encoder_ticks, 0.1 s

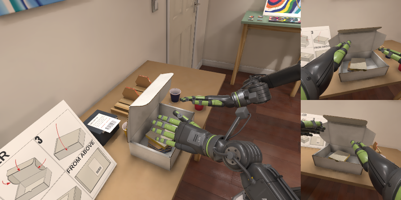R joints 41 26 -60 130 -6 -87 93, 471 -12 102, 46 44 -77, 88 -31 35, 29, tips 56 104 74, 27 143 97, 4 154 102, -18 145 97, -40 123 85. L joints 55 58 -58 120 45 -40 73, 516 116 147, 23 -63 -75, -95 3 -32, 29, tips 55 -104 74, 27 -143 97, 4 -153 102, -18 -145 97, -39 -123 85. Torso joints 390. Base. Camera 473 565 614, 26 -76 -60, -96 -29 -5
2509,2338,1364,3523,1980,1060,3109,29,56,104,74,27,143,97,4,154,102,-18,145,97,-40,123,85,2678,2711,1392,3418,2557,1594,2882,29,55,-104,74,27,-143,97,4,-153,102,-18,-145,97,-39,-123,85,390,0,0,2048

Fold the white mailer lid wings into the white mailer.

2496,2329,1422,3534,2007,1046,3162,29,56,104,74,27,143,97,4,154,102,-18,145,97,-40,122,85,2690,2717,1398,3410,2590,1583,2959,29,55,-104,74,27,-143,97,4,-153,102,-18,-145,97,-39,-123,85,389,0,0,2048
